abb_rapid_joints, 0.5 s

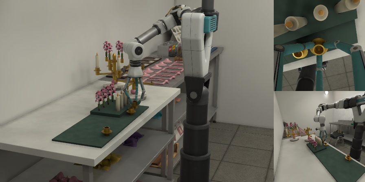R joints 93 58 -121 109 -99 63 10, 413 -245 61, 0 0 -100, -72 -69 0, 23, tips 0 -20 199, 15 9 199, -15 9 199. Torso joints 487. Base. Camera -466 1800 728, 38 -89 -26, -92 -39 0
MoveAbsJ [92.8,57.8,-120.6,109.5,-99.0,62.9,9.7], vmax, fine, tool0;
g_MoveTo 23.3;
Set_thumb [0.0,-19.6,198.6];
Set_index [15.0,8.6,198.9];
Set_middle [-15.0,8.7,199.1];
Set_torso [486.8];
Set_base [0.0,0.0,0.0];

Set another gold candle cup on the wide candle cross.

MoveAbsJ [106.1,63.9,-117.4,110.5,-88.1,75.2,11.5], vmax, fine, tool0;
g_MoveTo 8.2;
Set_thumb [0.0,-11.0,196.0];
Set_index [2.7,1.8,194.3];
Set_middle [-1.6,1.0,194.4];
Set_torso [483.9];
Set_base [0.1,0.2,0.0];
